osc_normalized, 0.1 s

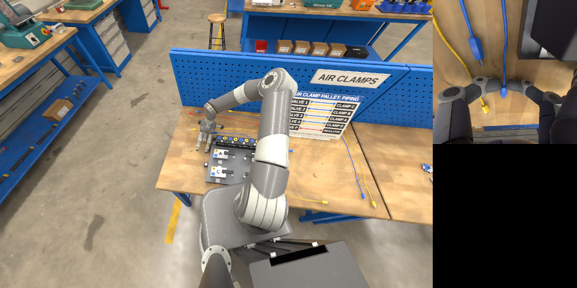R 615 106 5, 2 21 -98, -94 34 6, 7, tips 0 -18 158, 30 125 157, 0 12 160, -30 125 157. Base. Camera 7 144 895, 51 -10 -85, -19 -98 0

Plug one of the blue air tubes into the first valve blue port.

[0.000, 0.000, 0.000, 0.000, 0.000, 0.000, 1.00, 0.000, 0.010, -0.001, 0.000, 0.000, 0.000, 0.000, -0.009, 0.000, 0.000, 0.000, 0.000, 0.000, 0.000, 0.000]
